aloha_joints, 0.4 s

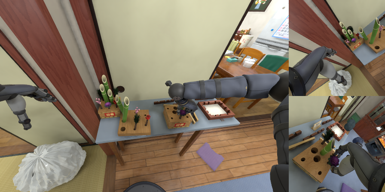R joints 106 40 -117 113 74 -100 146, 496 -245 146, 0 0 -100, 26 -97 0, 38, tips 15 18 124, 24 71 125, 7 70 126, -10 42 58, -22 41 53. L joints 100 93 -64 136 90 -89 42, 377 359 331, 0 0 -100, -100 0 0, 96, tips 15 12 123, 21 -106 124, 4 -106 125, -13 -107 122, -28 -104 102. Torso joints 638. Camera 143 10 601, 74 -4 -67, -5 -100 1
[1.750, 1.629, -1.109, 2.368, 1.576, -1.551, 0.737, 1.00, 0.015, 0.012, 0.123, 0.021, -0.106, 0.124, 0.004, -0.106, 0.125, -0.013, -0.107, 0.122, -0.028, -0.104, 0.102, 1.846, 0.706, -2.044, 1.979, 1.289, -1.751, 2.550, 0.40, 0.015, 0.018, 0.124, 0.024, 0.071, 0.125, 0.007, 0.070, 0.126, -0.010, 0.042, 0.058, -0.022, 0.041, 0.053, 0.638]

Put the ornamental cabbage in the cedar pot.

[1.751, 1.629, -1.108, 2.367, 1.577, -1.553, 0.737, 1.00, 0.015, 0.012, 0.123, 0.021, -0.106, 0.124, 0.004, -0.106, 0.125, -0.013, -0.107, 0.122, -0.028, -0.104, 0.102, 1.832, 0.701, -2.060, 1.976, 1.273, -1.733, 2.563, 0.24, 0.016, 0.024, 0.123, 0.024, 0.069, 0.125, 0.007, 0.066, 0.125, -0.011, 0.042, 0.058, -0.021, 0.041, 0.053, 0.638]
